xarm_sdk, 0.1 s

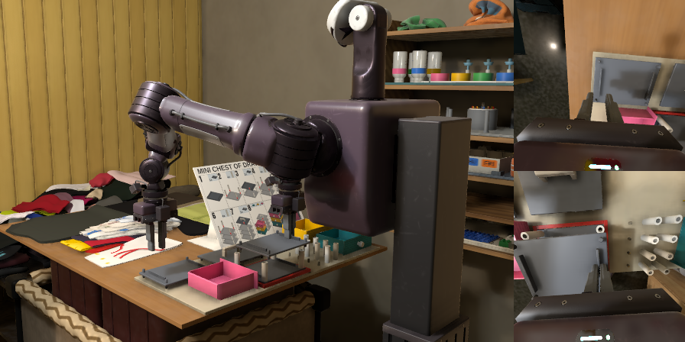R 397 -127 114, 0 0 -100, 1 -100 0, 3. L 566 216 117, 0 0 -100, 0 -100 0, 22. Base. Camera -620 990 554, 71 -69 -17, -70 -72 0
right.set_servo_cartesian([396.6, -126.8, 114.4, 179.7, 0.0, 0.5])
right.set_gripper_position(24)
left.set_servo_cartesian([566.0, 216.1, 116.6, -179.9, 0.0, -0.2])
left.set_gripper_position(172)
base.move(0.0, 0.0, 0.0)

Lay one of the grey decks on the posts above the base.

right.set_servo_cartesian([398.7, -126.7, 114.2, 179.8, 0.0, 0.5])
right.set_gripper_position(0)
